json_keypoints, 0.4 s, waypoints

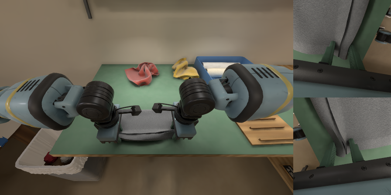R 430 -108 20, 8 5 -100, 100 1 8, 32. L 419 106 20, 9 -5 -100, -100 -1 -9, 32. Base. Head 0 45. Camera 224 0 414, 71 0 -71, 0 -100 0
{"right": {"points": [420.3, -113.7, 139.3, 404.3, -108.3, 17.6, 456.4, -107.8, 22.1]}, "left": {"points": [408.8, 112.0, 139.2, 393.2, 105.9, 17.5, 445.4, 106.6, 22.0]}, "base": [0.0, 0.0, 0.000], "head": [0.000, 0.785]}

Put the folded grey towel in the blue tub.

{"right": {"points": [425.5, -113.7, 137.6, 413.1, -108.2, 16.4, 456.8, -107.8, 19.9]}, "left": {"points": [413.8, 111.9, 137.2, 400.2, 105.9, 15.8, 446.7, 106.5, 19.6]}, "base": [0.2, 0.0, 0.000], "head": [0.000, 0.782]}
